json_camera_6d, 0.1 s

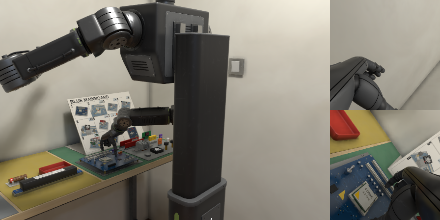R -261 191 1367, 2 95 31, -86 -14 49, 44, tips 12 1 104, 12 77 105, 5 37 61, -8 34 51, -18 33 48. L -447 -255 1289, 74 -29 61, 67 42 -61, 81, tips 13 10 103, 18 -89 104, 3 -89 105, -11 -90 102, -24 -88 86. Base. Camera 1330, 2 -98 -21
{"right": {"position": [-0.261, 0.191, 1.367], "rotation": [-0.507, 0.273, -0.818, -0.862, -0.140, 0.488], "gripper": 0.044, "thumb": [0.012, 0.001, 0.104], "index": [0.012, 0.077, 0.105], "middle": [0.005, 0.037, 0.061], "ring": [-0.008, 0.034, 0.051], "little": [-0.018, 0.033, 0.048]}, "left": {"position": [-0.447, -0.255, 1.289], "rotation": [0.077, -0.858, -0.507, 0.668, 0.422, -0.613], "gripper": 0.081, "thumb": [0.013, 0.010, 0.103], "index": [0.018, -0.089, 0.104], "middle": [0.003, -0.089, 0.105], "ring": [-0.011, -0.090, 0.102], "little": [-0.024, -0.088, 0.086]}, "base": [0.000, 0.000, 0.000]}

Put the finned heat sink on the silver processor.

{"right": {"position": [-0.241, 0.176, 1.390], "rotation": [-0.326, 0.277, -0.904, -0.945, -0.103, 0.310], "gripper": 0.044, "thumb": [0.012, 0.001, 0.104], "index": [0.012, 0.078, 0.105], "middle": [0.005, 0.037, 0.062], "ring": [-0.008, 0.034, 0.053], "little": [-0.018, 0.034, 0.049]}, "left": {"position": [-0.447, -0.255, 1.289], "rotation": [0.078, -0.859, -0.507, 0.668, 0.422, -0.612], "gripper": 0.081, "thumb": [0.013, 0.010, 0.103], "index": [0.018, -0.089, 0.104], "middle": [0.003, -0.089, 0.105], "ring": [-0.011, -0.090, 0.102], "little": [-0.024, -0.088, 0.086]}, "base": [0.000, 0.000, 0.000]}
